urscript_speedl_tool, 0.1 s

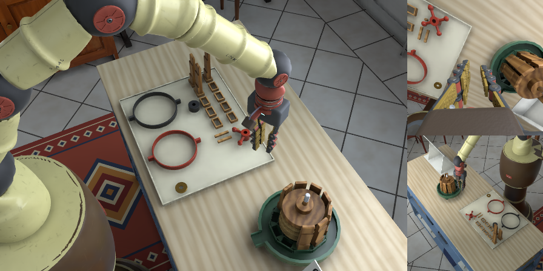R 116 947 659, 0 100 -1, 80 -1 -60, 22. Base. Camera 1163, -4 81 59, 100 5 0

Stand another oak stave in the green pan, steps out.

speedl(in_tool([0.125, -0.203, 0.008, 0.00, -0.02, -0.61]), a=5)
rq_move(213)
set_base([0.000, 0.000, 0.00])
